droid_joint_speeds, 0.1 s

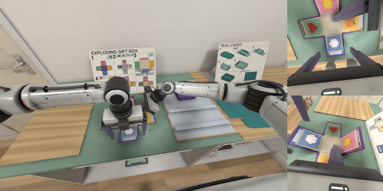R joints 73 38 -95 90 113 -41 -55, 487 -10 19, 3 71 -70, 100 -4 1, 0. L joints 85 18 -91 111 85 -89 90, 353 20 67, -1 0 -100, -3 -100 0, 128. Torso joints 384. Base. Head -10 45. Camera 149 -14 505, 70 -12 -71, -17 -98 0

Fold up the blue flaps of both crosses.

[0.00, 0.00, 0.00, 0.01, 0.00, 0.00, 0.01, 1.00, -0.13, 0.02, -0.12, 0.47, -0.24, 0.06, 0.45, 0.00, 0.000, 0.000, 0.000, 0.00, 0.00, 0.00]
